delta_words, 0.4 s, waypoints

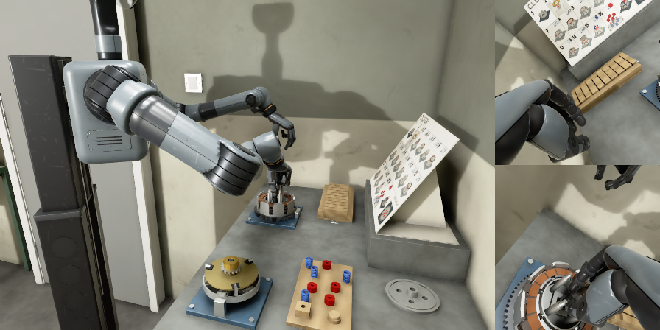R 97 430 1060, 0 100 1, 50 -1 87, 2, tips 16 33 124, 24 58 125, 6 44 64, -14 43 56. L 139 320 1284, 0 100 1, -95 0 30, 13, tips 17 -32 124, 25 -62 124, 6 -61 124, -13 -40 66. Base. Camera 524, 0 30 95, 100 1 0

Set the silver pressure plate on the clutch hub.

R up 2 open 5t500496500i500505500m500499509r500497508 L open 1t500500500i500500500m500500500r500500500 B500500500
